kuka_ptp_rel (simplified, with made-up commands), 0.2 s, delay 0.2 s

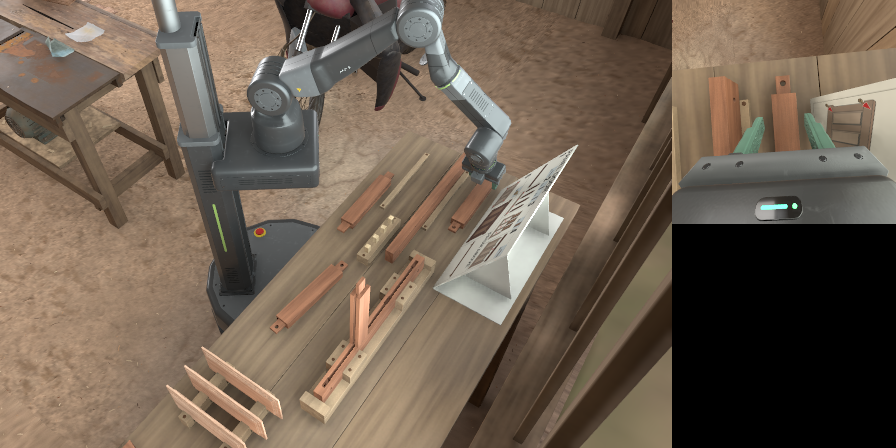R joints 13 64 71 36 41 88, 651 -104 831, 25 33 -91, 79 -61 0, 58. Torso joints 534. Base. Camera 193 -1267 2072, 1 63 -77, 100 -4 -1

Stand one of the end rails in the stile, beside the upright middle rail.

PTP_REL {A1 0.11, A2 1.02, A3 -0.43, A4 0.44, A5 -0.43, A6 -0.67}
